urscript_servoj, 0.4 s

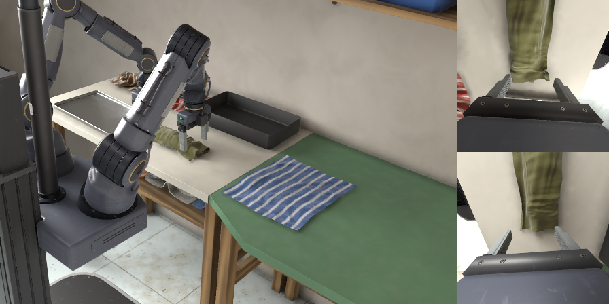R joints -12 33 7 104 -31 52 -51, 452 -110 58, 4 0 -100, 100 0 4, 90. L joints -12 34 7 102 -31 52 -52, 457 106 58, 5 -1 -100, -100 0 -5, 90. Torso joints 417. Base. Camera -753 -1172 919, 70 53 -49, 63 -77 7
servoj([-0.2066, 0.5783, 0.1238, 1.8098, -0.5420, 0.9005, -0.8956]) # right
rq_move(46) # right
servoj([-0.2092, 0.5908, 0.1252, 1.7883, -0.5345, 0.9038, -0.8992]) # left
rq_move(47) # left
set_torso([0.417])
set_base([0.000, 0.000, 0.0000])

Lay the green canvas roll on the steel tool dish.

servoj([-0.1794, 0.6437, 0.1254, 1.7174, -0.5237, 0.9454, -0.9453]) # right
rq_move(13) # right
servoj([-0.1802, 0.6531, 0.1279, 1.7007, -0.5149, 0.9517, -0.9518]) # left
rq_move(15) # left
set_base([0.000, 0.000, -0.0001])
